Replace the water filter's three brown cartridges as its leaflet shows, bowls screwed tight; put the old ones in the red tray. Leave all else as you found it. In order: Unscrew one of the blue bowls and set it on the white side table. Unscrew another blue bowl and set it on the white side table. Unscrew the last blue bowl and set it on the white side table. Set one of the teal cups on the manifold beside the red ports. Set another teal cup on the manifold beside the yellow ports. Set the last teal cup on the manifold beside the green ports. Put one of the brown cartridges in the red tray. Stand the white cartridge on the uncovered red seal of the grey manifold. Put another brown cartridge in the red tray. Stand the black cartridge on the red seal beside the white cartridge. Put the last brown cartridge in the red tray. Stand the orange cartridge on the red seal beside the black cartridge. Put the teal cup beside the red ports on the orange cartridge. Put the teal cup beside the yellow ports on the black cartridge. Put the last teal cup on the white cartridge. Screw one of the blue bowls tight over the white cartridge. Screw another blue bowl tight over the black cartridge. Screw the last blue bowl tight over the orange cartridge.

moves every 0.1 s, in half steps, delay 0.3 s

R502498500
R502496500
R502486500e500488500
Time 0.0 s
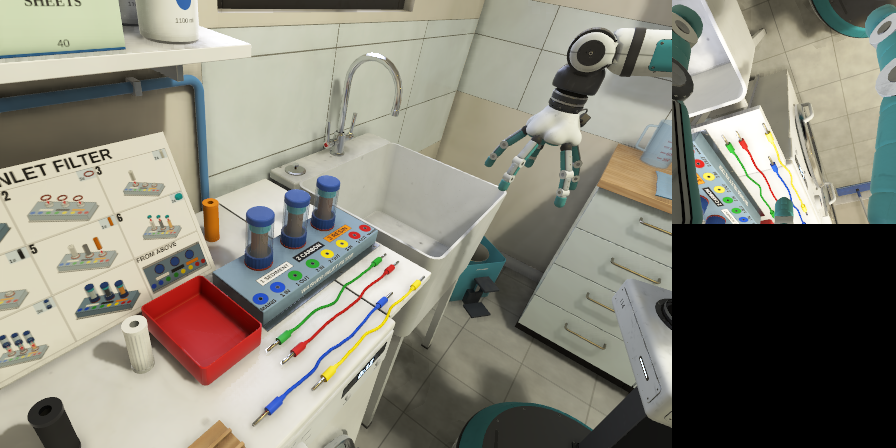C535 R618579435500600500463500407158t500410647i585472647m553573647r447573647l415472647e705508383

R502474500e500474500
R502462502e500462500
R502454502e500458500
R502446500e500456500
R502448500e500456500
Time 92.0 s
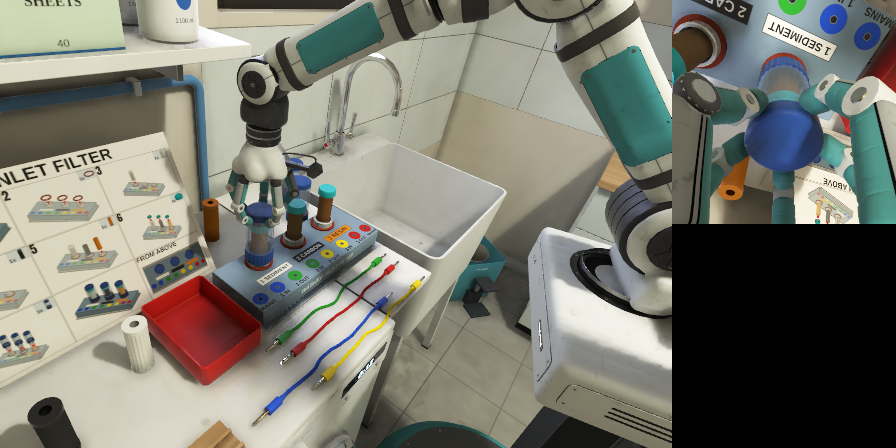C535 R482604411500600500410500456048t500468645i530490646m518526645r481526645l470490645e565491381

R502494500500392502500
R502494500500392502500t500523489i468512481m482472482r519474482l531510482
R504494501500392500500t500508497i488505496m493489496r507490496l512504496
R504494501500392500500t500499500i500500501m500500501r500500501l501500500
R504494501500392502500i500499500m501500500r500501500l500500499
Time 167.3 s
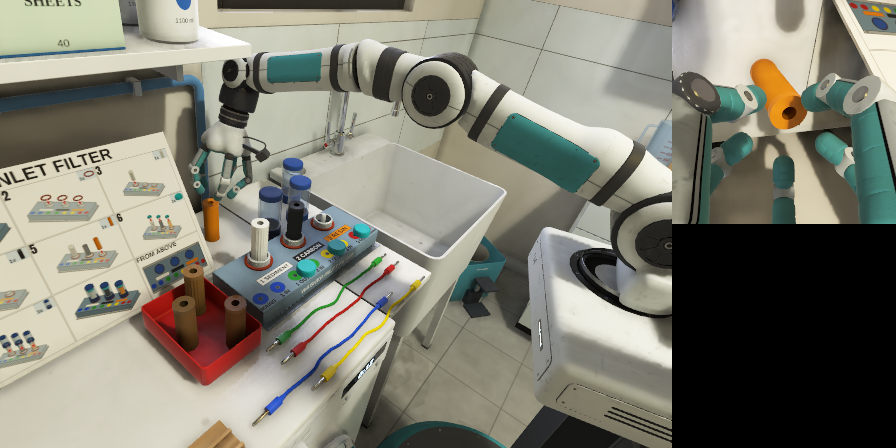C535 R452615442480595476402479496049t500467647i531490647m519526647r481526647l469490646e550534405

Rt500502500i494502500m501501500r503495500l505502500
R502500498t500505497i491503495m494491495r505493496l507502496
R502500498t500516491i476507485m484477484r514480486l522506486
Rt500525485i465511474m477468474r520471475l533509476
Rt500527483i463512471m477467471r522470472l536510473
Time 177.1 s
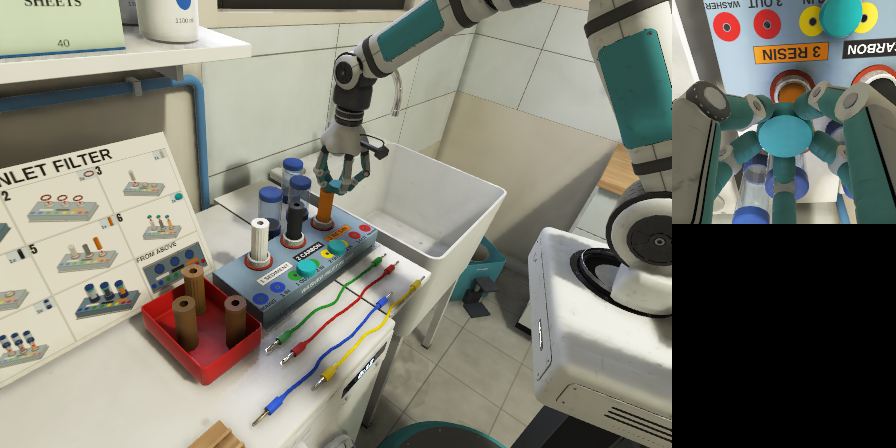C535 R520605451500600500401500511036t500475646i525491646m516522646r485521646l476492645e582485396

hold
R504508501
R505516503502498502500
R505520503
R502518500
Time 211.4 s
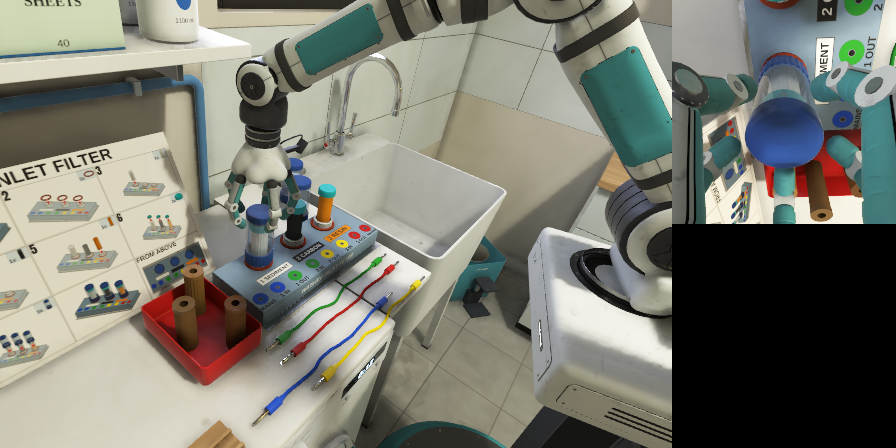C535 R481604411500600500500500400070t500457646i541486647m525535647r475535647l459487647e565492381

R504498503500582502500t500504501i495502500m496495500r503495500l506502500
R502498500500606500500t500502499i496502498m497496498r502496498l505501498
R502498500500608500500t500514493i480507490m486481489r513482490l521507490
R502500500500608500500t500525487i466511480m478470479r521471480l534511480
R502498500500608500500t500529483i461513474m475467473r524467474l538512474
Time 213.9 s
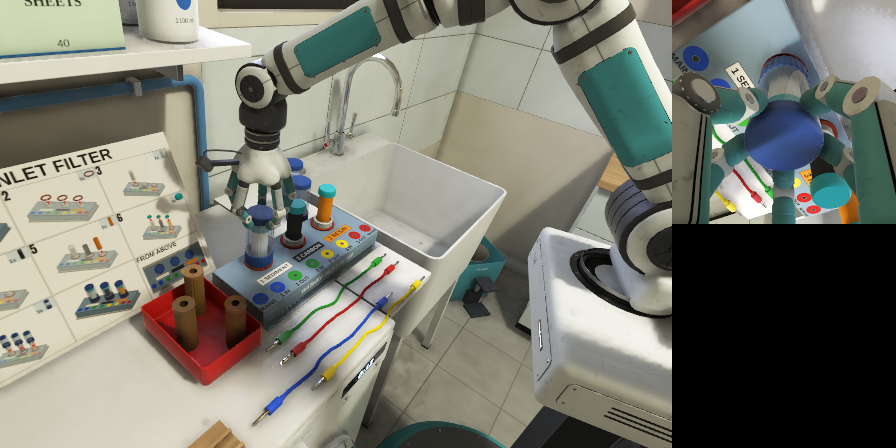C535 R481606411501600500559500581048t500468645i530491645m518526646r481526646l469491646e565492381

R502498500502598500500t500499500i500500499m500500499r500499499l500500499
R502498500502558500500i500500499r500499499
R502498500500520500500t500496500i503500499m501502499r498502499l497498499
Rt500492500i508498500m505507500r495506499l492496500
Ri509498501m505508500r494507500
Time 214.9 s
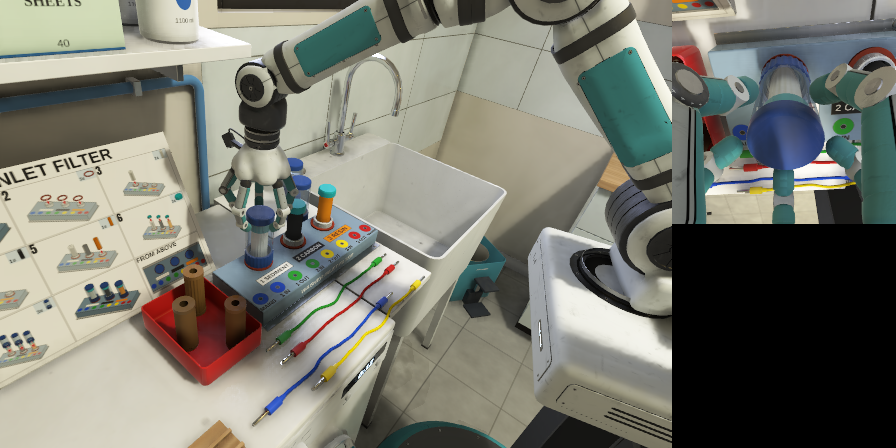C535 R481605411500600500599500488069t500458646i540487646m525535646r475534646l460487646e565492381

R502498500500392500500
R502498500500392500500
R504498501500394500500
R504498501498394500500
R504498503498392500500
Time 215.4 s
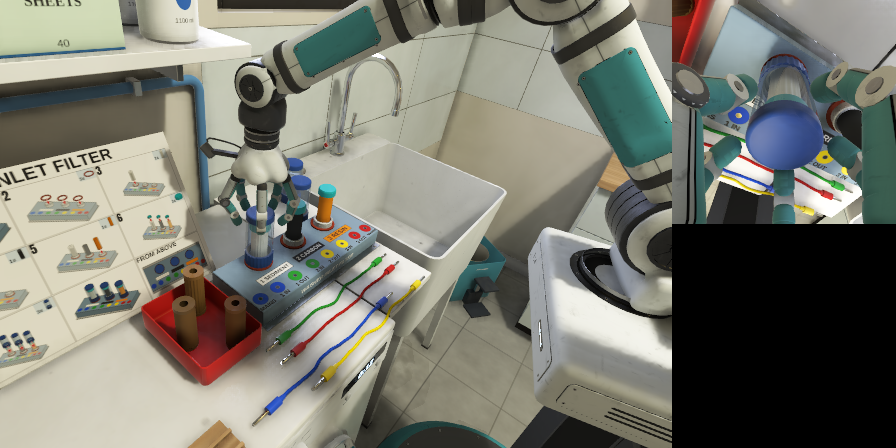C535 R481605411501600500587499549070t500457647i541487646m526535646r475535647l459487647e565492381

R502498502500392502500
R502498500500394502500
R502498500500394500500
R502498500500392500500
R502498500500392500500
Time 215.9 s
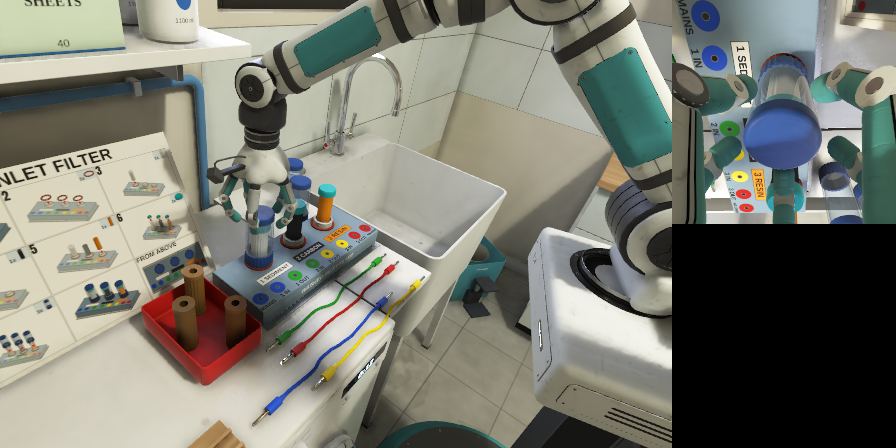C535 R481605411500600500497500600070t500457647i541487646m526535646r475535647l459487647e565492381

R504498501500394500500
R504498501500394500500
R504498503500392500500
R502496502500392500500
R502496500500394500500
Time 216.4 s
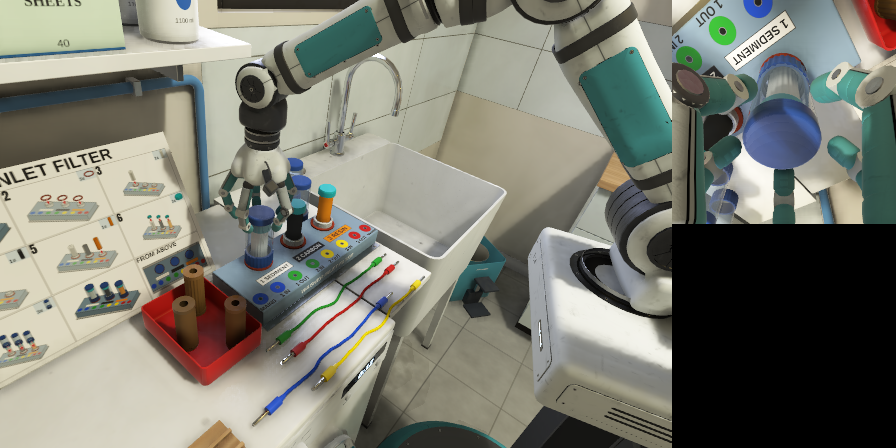C535 R481605411500600501415500552070t500457647i541487646m526535646r475535647l459487647e565492381

R502498500500394500500
R502498500500392500500
R502498500500392500500
R504498501500394500500
R504498501500394500500
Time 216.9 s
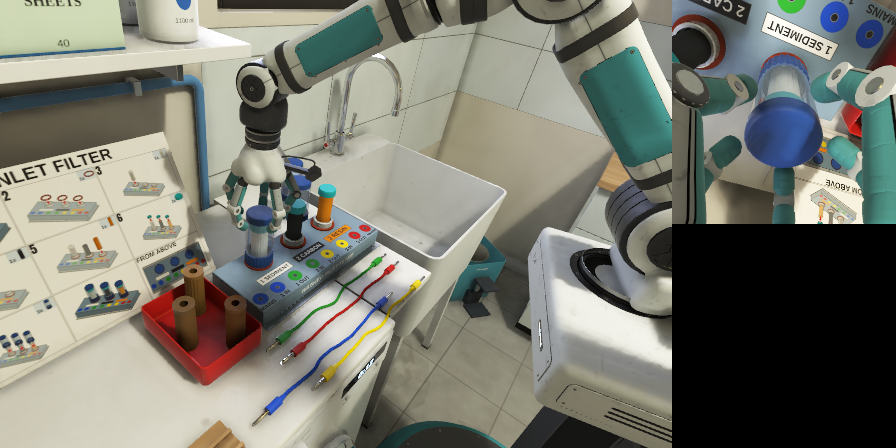C535 R481605411500600500406500466070t500457647i541487646m526535646r475535647l459487647e565492381

R502498500500394500500
R502498500500392500500t500502500i499500500r501498500l502500500
R502498500500392500500t500505500i496501500m498497501r503496500l505501500
R504498503500396500500t500508500i492502500m496494501r505493500l508502500
R504498503500430500500t500510500i490503500m494492500r506491500l510503500
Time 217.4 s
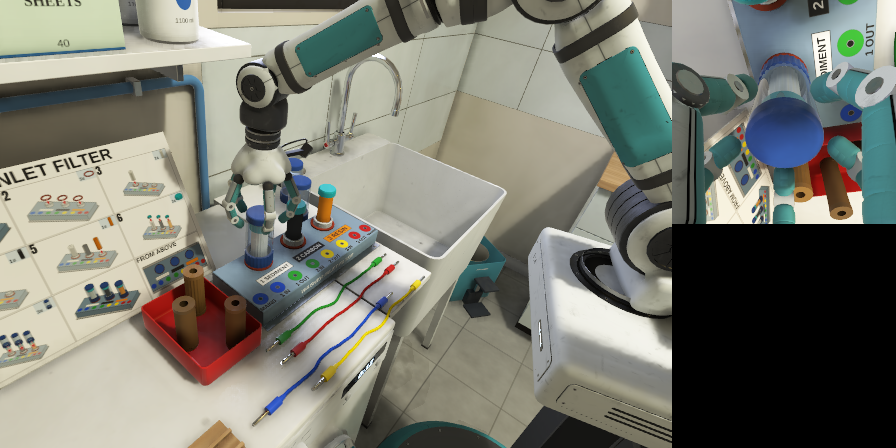C535 R481605411500600500486500401070t500457647i541487646m526535646r475535647l459487647e565492381

R504498501498470500500t500505500i494502500m493491500r503495500l505502500
Rt500505500i496502500m496495500r503496500l505502500
Rt500504499i496502499m498497499r504496498l504502499
R502498500500504500500t500516493i479507490m488483490r514482489l521507490
R502500500500536500500t500525487i467510481m480472481r522471480l533511481
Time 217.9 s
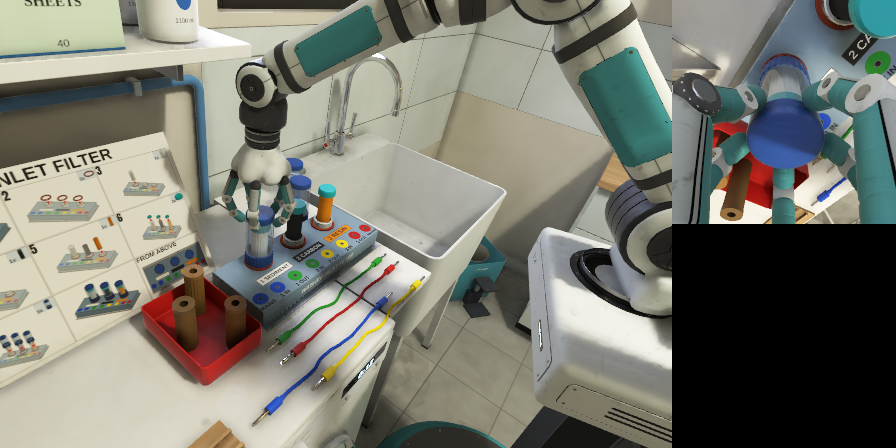C535 R481605411500600500555500417053t500466647i533489647m521528647r479527647l468489647e565492381

R502498500502576500500
R504496501502600500500i468511482m479474482
R504496501500606502500t500524488
R502496500500606502500l531509482
R502496500500606500500
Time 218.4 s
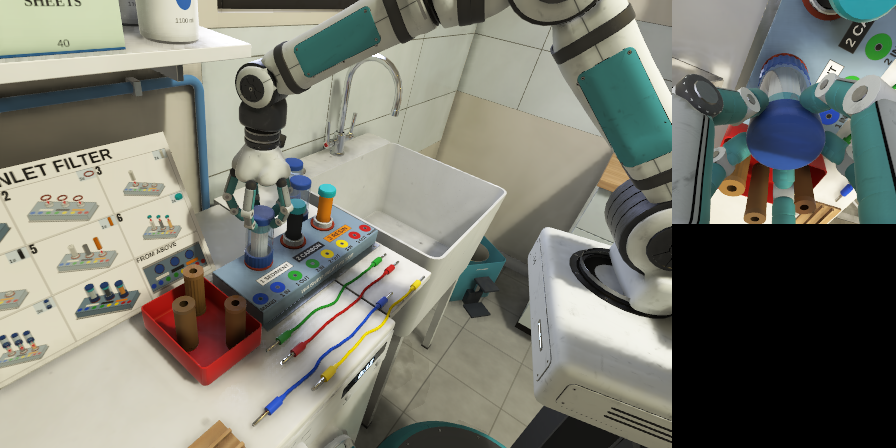C535 R481606411500600500531500405048t500469646i531489646m521526646r481526646l471491646e565492381

R502496498500606500500
R502496498500606500500
R502496498500604500500
R500496498500604500500
R500496498500606500500
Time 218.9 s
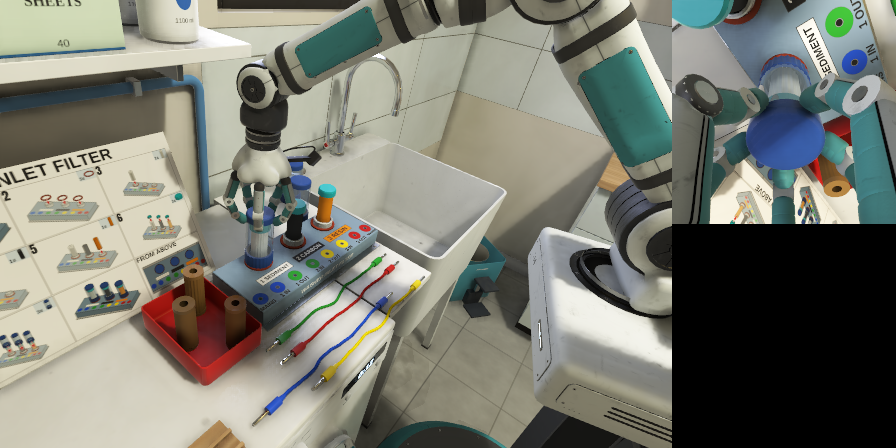C535 R481606411500600500438500421048t500469646i531489646m521526646r481526646l471490646e565492381

R500496500500606500500
R500496500500606500500
R500496500500606500500i469512482m478475482
R500496500500600500500
R500496500500578500500
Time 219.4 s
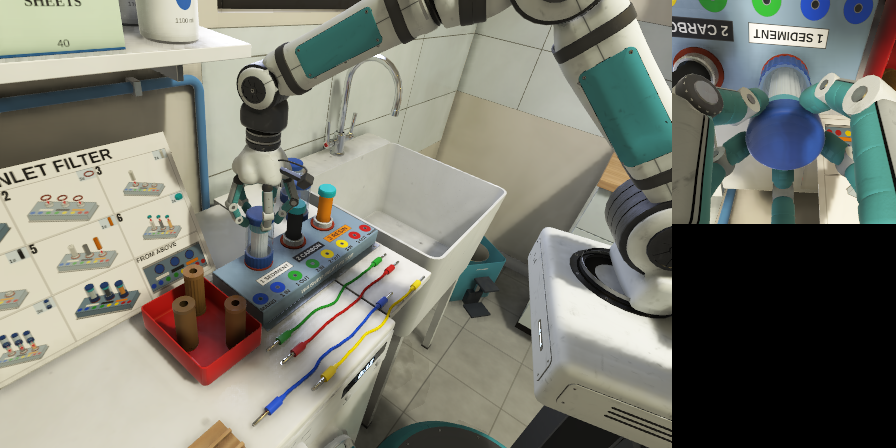C535 R482606411500600500400500507048t500469646i531489646m520526646r480525646l471490646e565492381

R500496500500558500500
R500496500500548500500
R500496500500546500500
R500496500500546500500i469510482r522474482
R500496502500544502500
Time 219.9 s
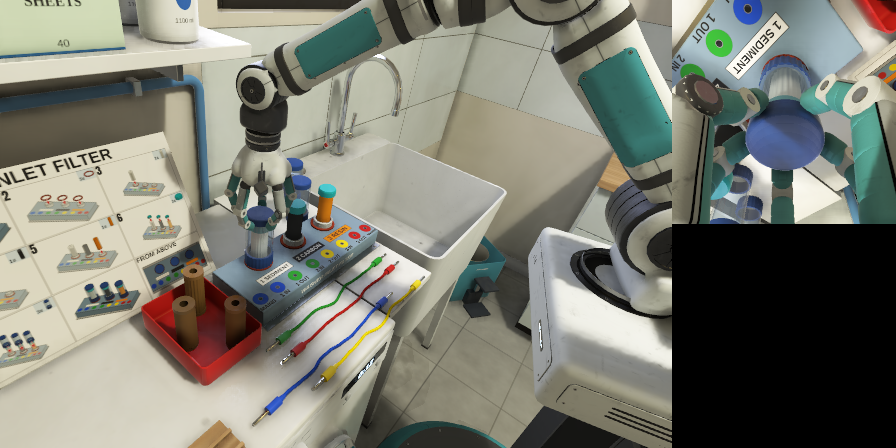C535 R482606411501600500435500576048t500469646i531490646m520527646r480525646l470490646e565492381

R500496502500544502500
R500496502500546500500
R500496502500546500500
R500496502500546500500
R500496502500546500500i470513482m477476482l532507482
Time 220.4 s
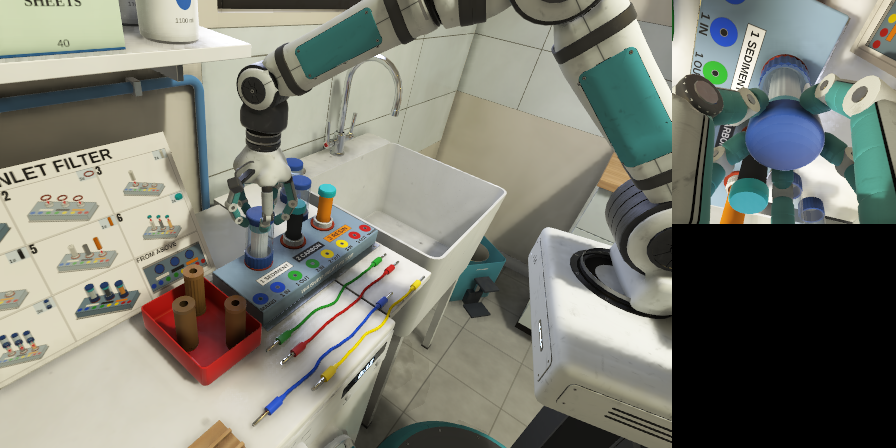C535 R482606411500600500468500595048t500469646i531490646m519526646r480525646l470490646e565492381

R500496502500544500500
R498496502500534502500i471517482m473479482r516470482l532502482
R498494502500526502500i472519482m471480482r513469482l533499482
R499494504500522500500i473521483m469482482l533497483
R499494504500520500500i473522483r511467483l533495483
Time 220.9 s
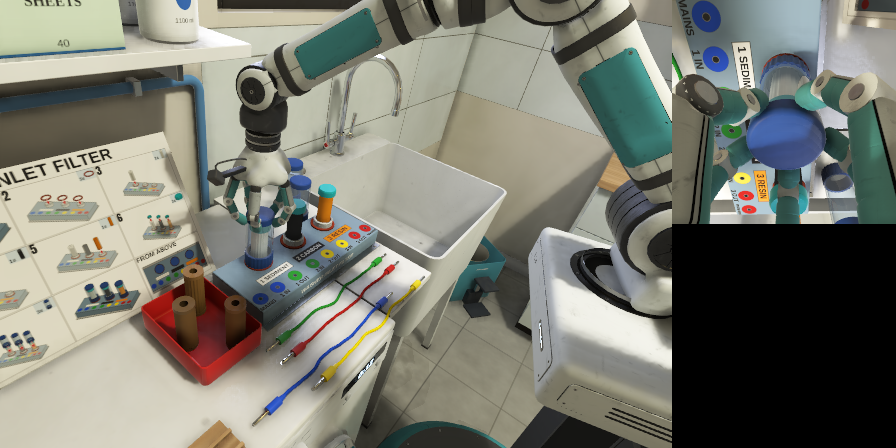C535 R482606411501600500511500599049t500469646i529485646m525523646r485529646l470495646e564492381

R502498500500494500500t500524488i474524483m469482482r509467482l534494482
Ri476525483r509465482l536492482
hold
R504498501i476524483r510466482l536493481
Ri476525483m471481482l536493481
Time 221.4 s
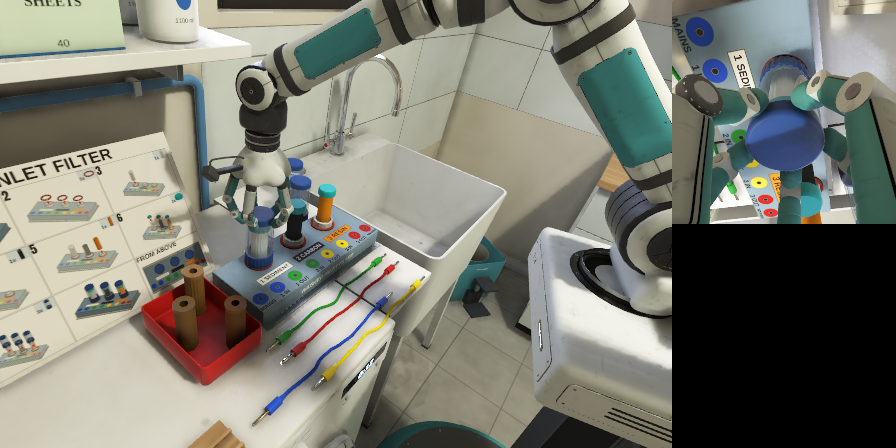C535 R481606411500600500520500598049t500469646i528485645m523524646r485529646l469496646e565492381

Rt500512495i486513493m486488493r508483493l520498492
R504498503500508502500t500499500i499500500m500499500r501500500l500501500
Ri500499500m500501500r500501500
Ri500501500m499501500r499500500l500499500
Rt500500499i500502500m498501500r498500500l500498500
Ri501502500m499501500l499498500
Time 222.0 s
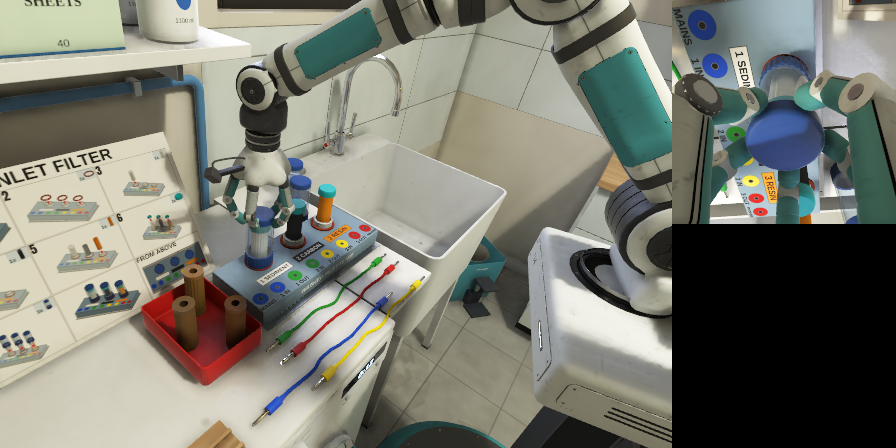C535 R482606411500600500516500599050t500467646i529485646m523525646r485529647l468495646e565492381

R502498500t500496500i505501500m501504500r496503500l496497500
Rt500491500i510501500m503509500r493505500l491493500
Ri510502500r494504500l493494500
Rt500496500i506502500m501504500r495502500l496496500
hold
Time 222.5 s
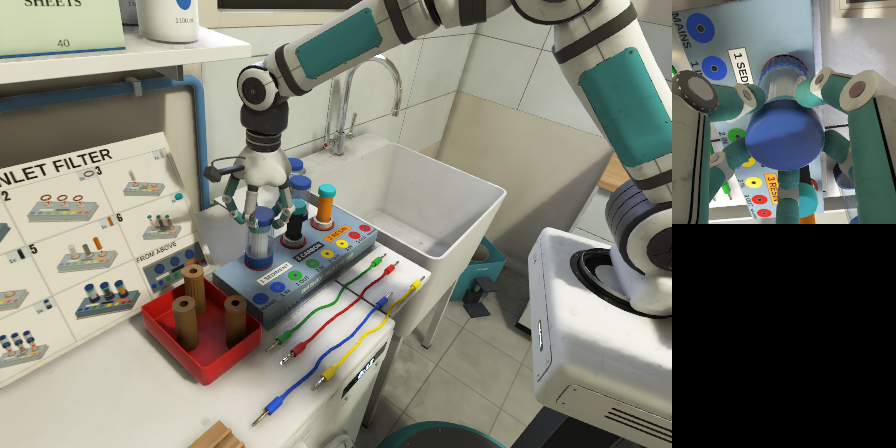C535 R482606411500600500519500598055t500465646i532484646m524527646r482531647l466493647e565492381

Rm499500500
hold
hold
R504476503t500498500i501500500m501501500r499501500l499499500
R503456505500498500500
R508454512500484500500
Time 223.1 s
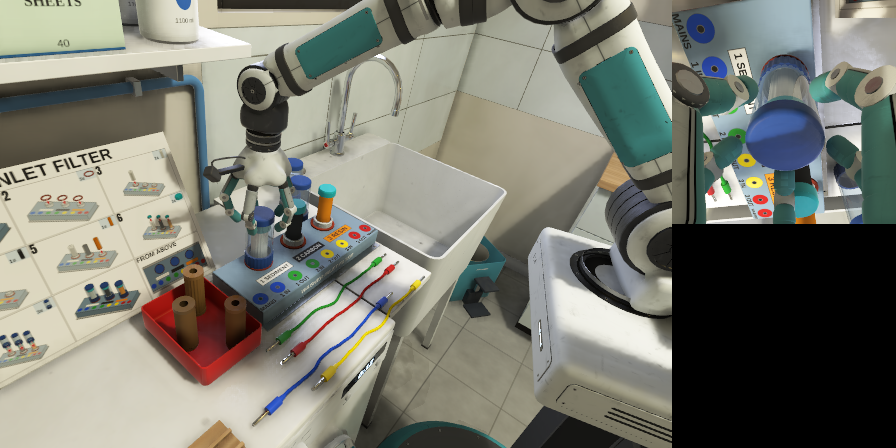C535 R482606411500600500519500598069t500458646i540486646m525534647r475535647l459488647e565492381

R516468522500468500500i501500500
R528480546500462500500
R539490571500460500500
R544502586500460500500
R543508594500462500500
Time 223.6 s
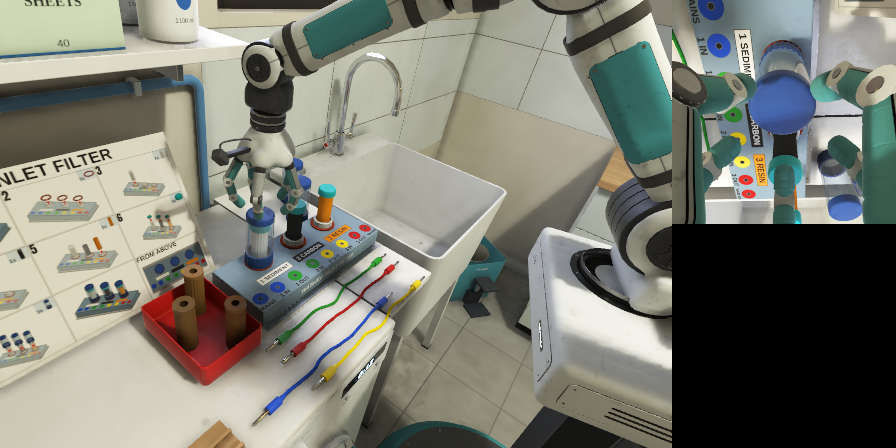C535 R483598414500600500504500600072t500456646i541486646m526535647r475536647l459487647e568489381

R536512597500462500500
R530516598500460500500
R523518598500460500500
R517520599500460500500
R513520598502460500500
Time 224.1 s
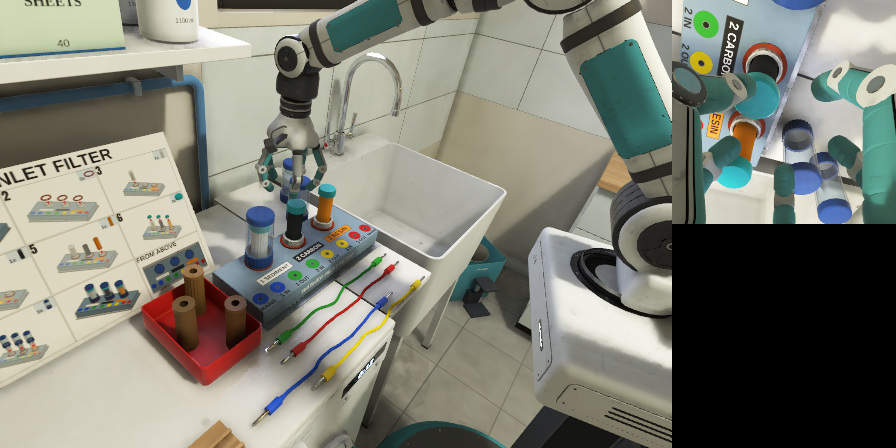C535 R493599438500600500468500595072t500456646i542486646m526535647r475536647l459487647e572490390

R512522596502462500500
R511524578502462500500
R509524557500464500500
R507514528500476500500
hold
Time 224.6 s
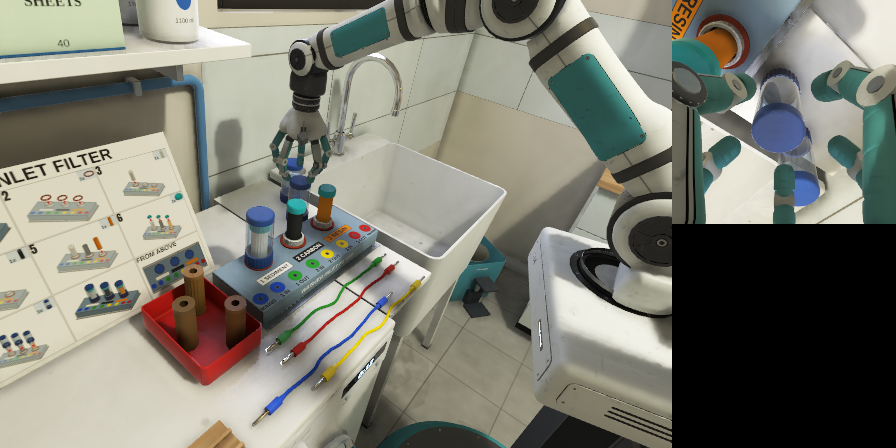C535 R497605464500600499436500577072t500456646i542486646m526535647r474536647l459487647e569500404

hold
hold
R500498500
hold
R502508498t500503500i497501500m498498500r502497500l504501500
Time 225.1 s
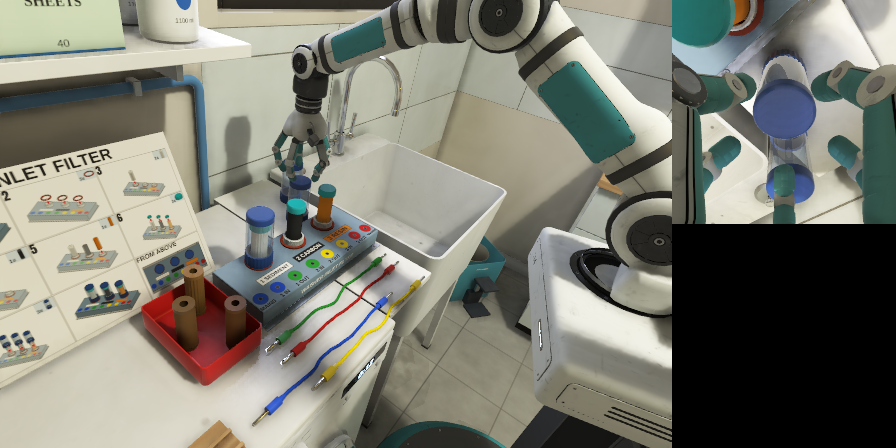C535 R498608469500600499426501567072t500456646i542486646m526535647r474536647l459487647e568505408

R502526498t500504500i496501500m497496500r503496500l505501500
R500538498t500507500i493502500m495494500r505493500l508502500
R500538498502500500500t500509500i491503500m494492500r506492500l509503500
R502526498t500510500i490503500m494492500r503495500l505502500
Rt500504500i496502500m497496500r503495500l505502500
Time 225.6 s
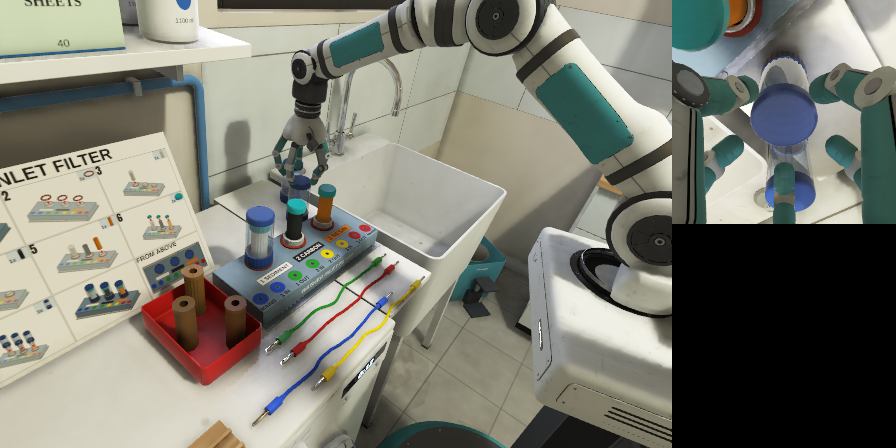C535 R498612470500600499426501567065t500459646i539487646m524533647r476533647l462488647e568506409

R502502500t500500499i499500500m499499500r502498499l503501499
Rt500506498i491503497m494491496r507490496l511503496
Rt500513495i482505492m489484492r512484491l519506492
Rt500516494i477507489m486481489r514480489l523508489
R502500498
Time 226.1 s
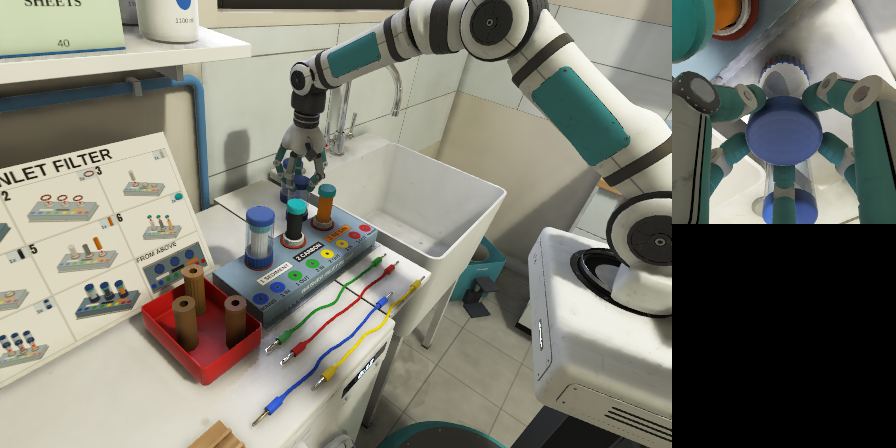C535 R498617470500600500426500567052t500466647i533489647m520528647r480528647l467490647e567509409

R502490498l522507490
R502472498
R503442496500492502500i479507490
R504414493500476502500
R503396486500464500500
R501392476500460500500
